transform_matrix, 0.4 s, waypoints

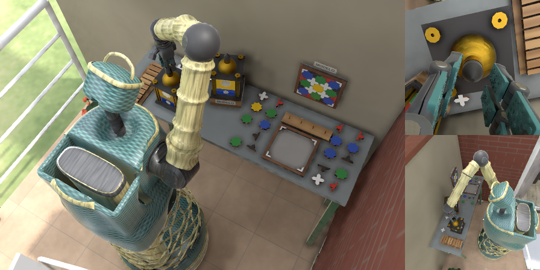R 501 103 262, 0 0 -100, 51 86 0, 36. Base. Camera -401 -694 1678, 40 29 -87, 49 -87 -6
matrix: -0.860 0.510 0.000 0.501 0.510 0.860 0.001 0.103 0.001 0.001 -1.000 0.262; gripper: 0.036
base: 0.000 0.000 0.000

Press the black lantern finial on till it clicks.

matrix: -0.860 0.510 -0.001 0.501 0.510 0.860 0.001 0.103 0.001 0.000 -1.000 0.238
